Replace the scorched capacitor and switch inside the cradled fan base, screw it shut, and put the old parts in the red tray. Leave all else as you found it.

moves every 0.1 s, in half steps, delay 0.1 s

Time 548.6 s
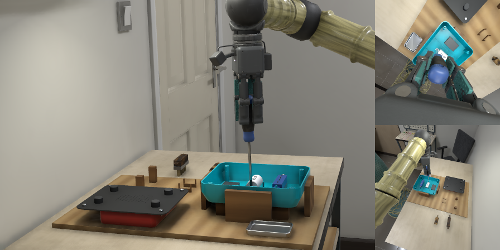C512 R528563577500600500499500600031e577519686

R502504499500610500500
R502504499500610500500e521458493
R502504499500608500500
R501506497500608500500e520458491
R501506497500608500500
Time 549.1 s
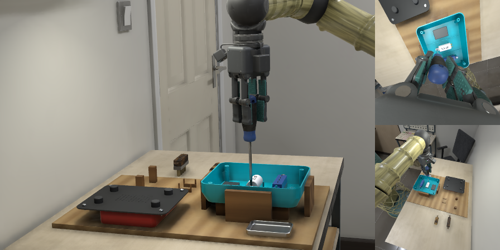C512 R528563577500600500585500553031e582507684

R501506497500610500500e522454484
R499506498500610500500
R499506498500610500500e523452480
R499506498500610500500
R499506498500612500500e526446471
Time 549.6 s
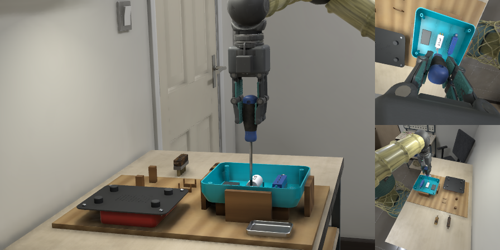C512 R529563577500600500590500456031e589494680

R499506498502614499500
R499506498501614497500e530444461
R499506498501614497500e529446459
R499506498500618500500e533442454
R499506498500620500500e535440447
